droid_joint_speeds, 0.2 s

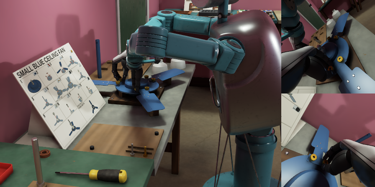R joints 116 14 -96 98 59 -93 104, 606 -29 79, 0 1 -100, 94 -33 0, 10, tips 15 34 124, 24 60 125, 6 59 125. L joints 135 42 -119 119 98 -35 4, 507 79 77, 0 1 -100, -36 93 0, 10, tips 15 -35 124, 24 -60 124, 5 -59 124. Torso joints 96. Base. Camera 146 1512 616, 22 -91 -36, -97 -23 -2

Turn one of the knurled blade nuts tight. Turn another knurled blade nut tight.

[-0.02, -0.49, 0.01, -0.67, 0.33, -0.71, 1.06, 1.00, -0.002, -0.008, 0.005, 0.000, 0.005, 0.001, 0.000, 0.000, 0.000, -0.95, 0.01, 1.10, -0.67, 1.09, -1.05, -2.44, 1.00, -0.001, 0.006, 0.000, 0.003, -0.006, 0.002, 0.001, -0.006, 0.002, -0.002, 0.000, 0.000, 0.00]
